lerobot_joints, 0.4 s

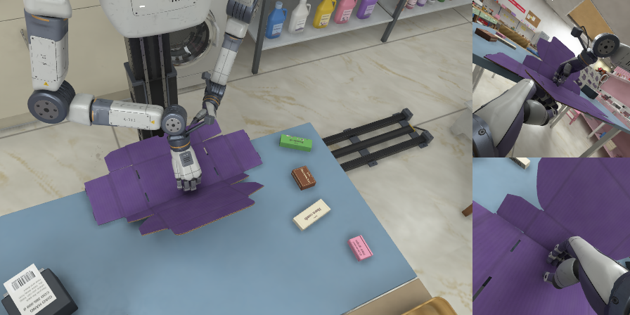R joints 6 19 -65 101 -11 -74 68, 324 -18 841, -17 1 -99, 99 2 -17, 17, tips 15 29 125, 20 60 124, 4 63 124, -12 65 122, -28 67 109. L joints -29 20 -43 61 12 62 62, 142 53 828, 29 -93 -21, -95 -25 -19, 0, tips 14 -42 124, 21 -51 126, 4 -49 125, -13 -51 122, -28 -53 109. Torso joints 917. Base. Camera 916 -237 1856, -49 31 -81, 42 90 9
{"right_j1.pos": 6.1, "right_j2.pos": 19.2, "right_j3.pos": -64.6, "right_j4.pos": 100.7, "right_j5.pos": -11.4, "right_j6.pos": -74.0, "right_j7.pos": 68.0, "right_grip.pos": 18, "right_thumb_x.pos": 15.1, "right_thumb_y.pos": 29.0, "right_thumb_z.pos": 124.8, "right_index_x.pos": 20.4, "right_index_y.pos": 60.2, "right_index_z.pos": 124.2, "right_middle_x.pos": 4.1, "right_middle_y.pos": 62.7, "right_middle_z.pos": 124.3, "right_ring_x.pos": -12.3, "right_ring_y.pos": 65.3, "right_ring_z.pos": 121.8, "right_little_x.pos": -27.8, "right_little_y.pos": 67.4, "right_little_z.pos": 109.2, "left_j1.pos": -29.0, "left_j2.pos": 20.0, "left_j3.pos": -43.3, "left_j4.pos": 61.2, "left_j5.pos": 11.7, "left_j6.pos": 61.6, "left_j7.pos": 62.0, "left_grip.pos": 0, "left_thumb_x.pos": 14.5, "left_thumb_y.pos": -41.5, "left_thumb_z.pos": 124.0, "left_index_x.pos": 21.1, "left_index_y.pos": -51.2, "left_index_z.pos": 125.7, "left_middle_x.pos": 4.4, "left_middle_y.pos": -49.5, "left_middle_z.pos": 125.0, "left_ring_x.pos": -12.5, "left_ring_y.pos": -51.3, "left_ring_z.pos": 122.0, "left_little_x.pos": -27.8, "left_little_y.pos": -53.0, "left_little_z.pos": 109.4, "t1.pos": 916.9, "forward.pos": 0.0, "left.pos": 0.0, "turn_left.pos": 0.0}

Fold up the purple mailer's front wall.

{"right_j1.pos": 6.0, "right_j2.pos": 18.9, "right_j3.pos": -64.9, "right_j4.pos": 98.9, "right_j5.pos": -10.6, "right_j6.pos": -73.3, "right_j7.pos": 67.8, "right_grip.pos": 29, "right_thumb_x.pos": 14.9, "right_thumb_y.pos": 29.3, "right_thumb_z.pos": 124.4, "right_index_x.pos": 22.6, "right_index_y.pos": 73.4, "right_index_z.pos": 127.5, "right_middle_x.pos": 4.1, "right_middle_y.pos": 69.0, "right_middle_z.pos": 126.9, "right_ring_x.pos": -12.4, "right_ring_y.pos": 65.3, "right_ring_z.pos": 121.9, "right_little_x.pos": -27.8, "right_little_y.pos": 67.3, "right_little_z.pos": 109.2, "left_j1.pos": -39.6, "left_j2.pos": 15.9, "left_j3.pos": -33.5, "left_j4.pos": 77.2, "left_j5.pos": 10.1, "left_j6.pos": 49.3, "left_j7.pos": 34.9, "left_grip.pos": 0, "left_thumb_x.pos": 14.8, "left_thumb_y.pos": -44.4, "left_thumb_z.pos": 123.1, "left_index_x.pos": 20.6, "left_index_y.pos": -48.0, "left_index_z.pos": 124.5, "left_middle_x.pos": 4.5, "left_middle_y.pos": -48.9, "left_middle_z.pos": 124.7, "left_ring_x.pos": -12.5, "left_ring_y.pos": -51.7, "left_ring_z.pos": 122.0, "left_little_x.pos": -27.7, "left_little_y.pos": -53.3, "left_little_z.pos": 109.4, "t1.pos": 916.0, "forward.pos": 0.0, "left.pos": 0.0, "turn_left.pos": 0.0}
